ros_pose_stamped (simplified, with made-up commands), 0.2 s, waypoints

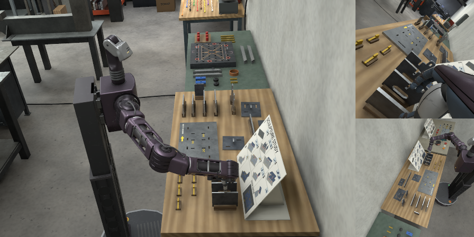R 430 -394 139, 0 0 -100, 23 97 0, 45, tips 13 10 105, 20 67 105, 5 69 105, -8 33 56, -18 32 51. Base. Camera 108 -1469 1246, 11 82 -56, 98 -18 -7
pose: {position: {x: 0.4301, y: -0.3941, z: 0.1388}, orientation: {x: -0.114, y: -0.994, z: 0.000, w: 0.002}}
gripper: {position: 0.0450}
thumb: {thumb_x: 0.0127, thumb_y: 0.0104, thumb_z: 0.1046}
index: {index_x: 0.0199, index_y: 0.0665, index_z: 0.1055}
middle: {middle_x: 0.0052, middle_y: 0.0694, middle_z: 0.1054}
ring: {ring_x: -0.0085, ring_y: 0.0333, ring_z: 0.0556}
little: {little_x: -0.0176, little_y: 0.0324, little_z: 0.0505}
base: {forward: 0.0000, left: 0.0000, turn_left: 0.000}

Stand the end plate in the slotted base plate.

pose: {position: {x: 0.4305, y: -0.3939, z: 0.1241}, orientation: {x: -0.114, y: -0.993, z: 0.000, w: 0.001}}
gripper: {position: 0.0252}
thumb: {thumb_x: 0.0127, thumb_y: 0.0214, thumb_z: 0.1046}
index: {index_x: 0.0199, index_y: 0.0565, index_z: 0.1055}
middle: {middle_x: 0.0052, middle_y: 0.0574, middle_z: 0.1054}
ring: {ring_x: -0.0085, ring_y: 0.0334, ring_z: 0.0553}
little: {little_x: -0.0172, little_y: 0.0323, little_z: 0.0505}
